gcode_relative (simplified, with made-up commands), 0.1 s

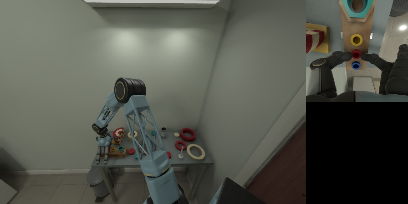R 698 1 925, 0 0 -100, -70 71 0, 22, tips 0 -26 158, 30 119 162, 0 20 160, -30 119 162. Camera 4 139 1722, 62 -62 -48, -71 -71 0

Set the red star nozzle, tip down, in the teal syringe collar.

G91 G1 X0.0 Y0.0 Z2.9 A0.0 B0.0 C0.0 S7.0
M100 (index) 0.0 -2.7 1.9
M100 (middle) 0.0 -1.0 -0.1
M100 (ring) 0.0 -2.7 1.9
